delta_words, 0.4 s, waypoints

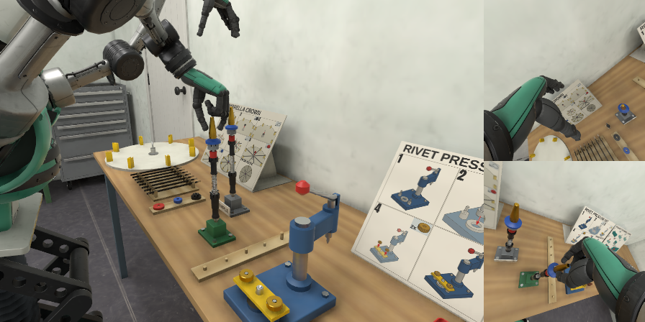R -71 159 744, 0 100 0, 100 0 8, 10, tips 15 29 125, 16 65 126, 6 44 72, -10 40 66, -22 39 60. L -69 -66 1011, 0 100 0, -90 0 -44, 96, tips 15 12 123, 21 -106 124, 4 -106 125, -13 -107 122, -28 -104 102. Base. Camera 468, 0 32 95, 100 1 0

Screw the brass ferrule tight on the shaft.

R down 1 cw 1 close 8t500506500i500493500m500500501l500500500 L right 0 B500500500
